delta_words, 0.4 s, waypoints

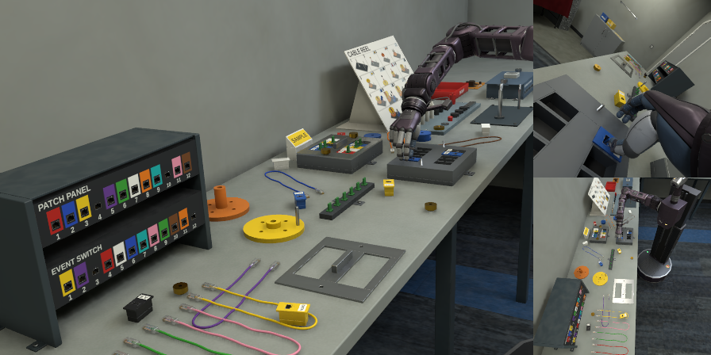R 327 470 1508, -11 98 -15, -54 -19 -82, 33, tips 11 18 103, 20 64 105, 5 63 105, -8 34 55, -18 33 50. Base. Camera 529, -2 32 95, 100 8 0

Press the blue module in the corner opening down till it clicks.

R left 1 down 15 tipaway 0 open 5t503494503i500503500m500503500r500500499l500500500 B500500500
